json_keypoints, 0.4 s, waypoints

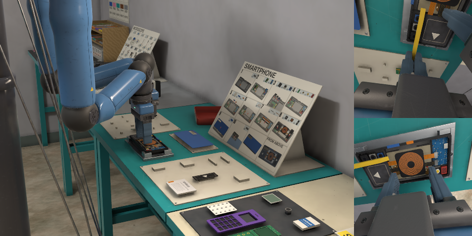R 331 -17 48, 4 0 -100, -1 -100 0, 58. L 373 98 55, 0 9 -100, -100 1 0, 6. Base. Camera -170 -1396 585, 39 87 -31, 91 -41 0
{"right": {"points": [326.1, -17.0, 168.0, 331.4, 21.7, 48.0, 330.9, -56.6, 48.2]}, "left": {"points": [373.4, 87.8, 174.7, 360.4, 98.5, 55.2, 386.1, 98.3, 55.2]}, "base": [0.0, 0.0, 0.000]}

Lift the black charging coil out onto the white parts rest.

{"right": {"points": [326.0, -16.5, 160.2, 331.2, 22.5, 40.3, 330.9, -55.8, 40.3]}, "left": {"points": [373.1, 87.0, 168.8, 363.0, 97.7, 49.3, 383.0, 97.5, 49.3]}, "base": [0.4, 0.0, 0.000]}
